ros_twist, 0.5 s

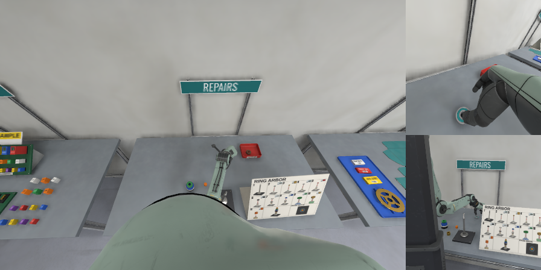R 571 -353 58, 39 8 -92, 25 -97 3, 36, tips 19 18 148, 20 94 150, 8 52 89, -13 49 80. Base. Head -18 51. Camera 102 -23 954, 60 -20 -78, -31 -95 0

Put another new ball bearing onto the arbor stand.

twist: {linear: {x: 0.006, y: 0.039, z: -0.034}, angular: {x: 0.01, y: -0.02, z: 0.04}}
gripper: {position: 0.036}
thumb: {thumb_x: 0.000, thumb_y: 0.000, thumb_z: 0.000}
index: {index_x: 0.000, index_y: 0.000, index_z: 0.000}
middle: {middle_x: 0.000, middle_y: 0.000, middle_z: 0.000}
ring: {ring_x: 0.000, ring_y: 0.000, ring_z: 0.000}
cmd_vel: {linear: {x: 0.000, y: 0.000}, angular: {z: 0.000}}
head: {pan: 0.00, tilt: 0.00}
